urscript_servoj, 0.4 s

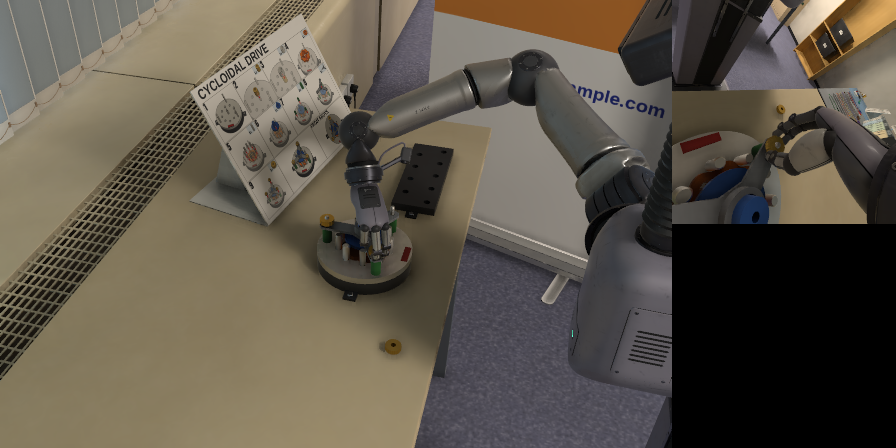R joints 122 52 43 90 149 75 78, 448 -188 93, -1 0 -100, -44 90 0, 18, tips 13 24 104, 21 54 105, 6 55 105, -8 37 47. Torso joints 754. Base. Camera 233 772 903, 23 -76 -61, -96 -29 0
servoj([2.1298, 0.9074, 0.7500, 1.5689, 2.6003, 1.3008, 1.3666])
rq_move(198)
set_thumb([0.013, 0.024, 0.104])
set_index([0.021, 0.054, 0.105])
set_middle([0.006, 0.055, 0.105])
set_ring([-0.008, 0.037, 0.047])
set_torso([0.754])
set_base([0.000, 0.000, 0.0000])

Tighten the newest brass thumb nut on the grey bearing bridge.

servoj([2.0771, 0.8348, 0.7912, 1.4938, 2.5837, 1.4395, 1.1668])
rq_move(239)
set_thumb([0.013, 0.023, 0.104])
set_index([0.021, 0.055, 0.105])
set_middle([0.005, 0.056, 0.105])
set_base([0.000, 0.000, -0.0004])
